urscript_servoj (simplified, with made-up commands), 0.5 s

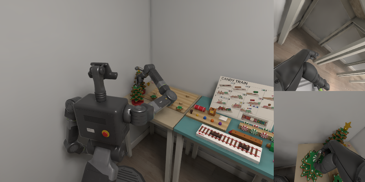R joints 84 26 -53 83 84 -82 22, 542 -39 1037, -26 26 -93, 79 61 -5, 15, tips 15 24 124, 15 63 125, 6 44 65, -10 42 58, -22 41 53. L joints -12 13 -29 61 127 -39 -47, 180 0 493, -18 -96 -22, -94 10 33, 96, tips 15 12 123, 21 -106 124, 4 -106 125, -13 -107 122, -28 -104 102. Torso joints 239. Base. Camera -620 -468 1670, 82 31 -49, 32 -95 -6
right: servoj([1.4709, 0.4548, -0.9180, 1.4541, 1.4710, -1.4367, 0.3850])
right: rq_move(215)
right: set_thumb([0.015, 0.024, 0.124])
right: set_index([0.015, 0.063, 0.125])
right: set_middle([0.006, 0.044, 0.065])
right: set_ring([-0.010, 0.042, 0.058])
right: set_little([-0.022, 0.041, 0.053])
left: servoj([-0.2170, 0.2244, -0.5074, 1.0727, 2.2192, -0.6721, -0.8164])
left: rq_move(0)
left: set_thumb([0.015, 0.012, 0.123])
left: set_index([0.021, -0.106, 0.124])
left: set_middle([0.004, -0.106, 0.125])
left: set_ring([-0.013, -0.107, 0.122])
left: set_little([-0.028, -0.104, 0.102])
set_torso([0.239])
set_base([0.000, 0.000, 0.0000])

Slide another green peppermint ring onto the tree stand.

right: servoj([1.4702, 0.4544, -0.9188, 1.4545, 1.4700, -1.4372, 0.3851])
right: rq_move(207)
right: set_thumb([0.015, 0.021, 0.124])
right: set_index([0.015, 0.066, 0.126])
right: set_ring([-0.010, 0.042, 0.057])
right: set_little([-0.022, 0.042, 0.052])
set_base([0.000, 0.000, -0.0001])
